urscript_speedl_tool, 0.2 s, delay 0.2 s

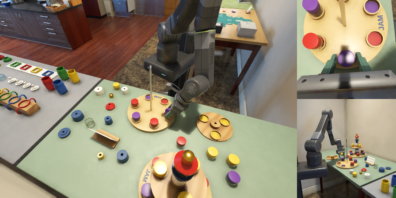R 94 575 464, -39 91 16, 36 0 93, 51. Base. Camera 626, -2 72 70, 100 3 0

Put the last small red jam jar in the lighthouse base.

speedl(in_tool([-0.055, -0.111, -0.109, 0.00, 0.00, 0.00]), a=5)
rq_move(124)
set_base([0.000, 0.000, 0.00])
